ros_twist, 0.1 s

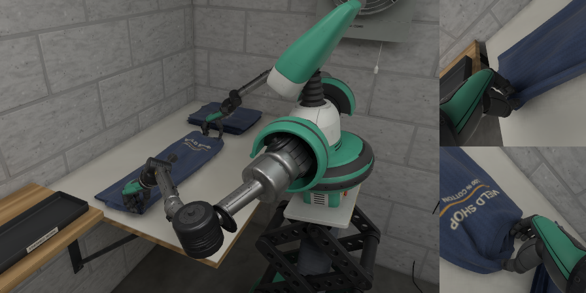R 578 -336 828, -2 0 -100, 99 17 -2, 55, tips 15 12 125, 21 82 125, 4 82 125, -12 83 122, -28 84 109. L 528 262 831, 0 -3 -100, -100 0 0, 0, tips 17 -41 124, 21 -56 126, 5 -53 126, -13 -47 122, -28 -49 109. Base. Camera -142 978 1563, 41 -78 -47, -88 -47 1

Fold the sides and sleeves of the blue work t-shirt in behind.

right_twist: {linear: {x: 0.000, y: 0.001, z: -0.021}, angular: {x: 0.00, y: 0.00, z: 0.00}}
right_gripper: {position: 0.055}
right_thumb: {thumb_x: 0.000, thumb_y: 0.000, thumb_z: 0.000}
right_index: {index_x: 0.000, index_y: 0.000, index_z: 0.000}
right_middle: {middle_x: 0.000, middle_y: 0.000, middle_z: 0.000}
right_ring: {ring_x: 0.000, ring_y: 0.000, ring_z: 0.000}
right_little: {little_x: 0.000, little_y: 0.000, little_z: 0.000}
left_twist: {linear: {x: 0.000, y: 0.000, z: 0.000}, angular: {x: 0.00, y: 0.00, z: 0.00}}
left_gripper: {position: 0.000}
left_thumb: {thumb_x: 0.000, thumb_y: 0.000, thumb_z: 0.000}
left_index: {index_x: 0.000, index_y: 0.000, index_z: 0.000}
left_middle: {middle_x: 0.000, middle_y: 0.000, middle_z: 0.000}
left_ring: {ring_x: 0.000, ring_y: 0.000, ring_z: 0.000}
left_little: {little_x: 0.000, little_y: 0.000, little_z: 0.000}
cmd_vel: {linear: {x: 0.000, y: 0.000}, angular: {z: 0.00}}
